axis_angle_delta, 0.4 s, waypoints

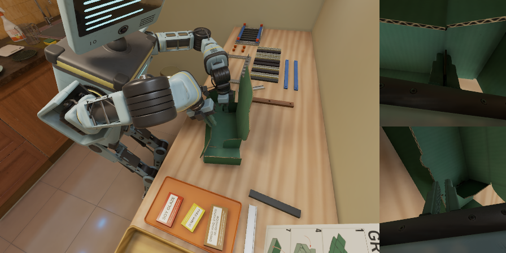R 466 -52 88, 49 4 -87, 87 -4 49, 10. L 526 118 16, 20 -2 -98, 4 100 -1, 2. Base. Camera 503 -587 677, -17 64 -75, 98 18 -7

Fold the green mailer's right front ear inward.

right position: -3.4 -4.1 1.7; rotation: 0.31 0.56 -0.77 17.9; gripper: 0.0
left position: -0.1 0.2 -1.9; rotation: 0.14 0.61 -0.78 1.1; gripper: 0.0
base: 0.0 0.0 0.0
